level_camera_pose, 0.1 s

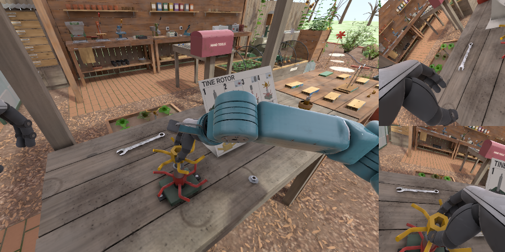R -29 303 312, -41 91 -1, -7 -1 100, 32, tips 15 24 124, 21 70 125, 4 71 125. L -315 199 202, 0 100 0, 6 0 -100, 49, tips 15 -15 124, 21 -78 125, 4 -79 125. Base. Head -4 35. Camera 461, 0 57 82, 100 0 0
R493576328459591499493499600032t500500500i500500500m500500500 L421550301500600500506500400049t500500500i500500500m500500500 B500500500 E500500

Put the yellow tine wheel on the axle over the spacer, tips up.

R493578328459591499493499600017t502518496i500487497m500494498 L421550300500600500506500400049
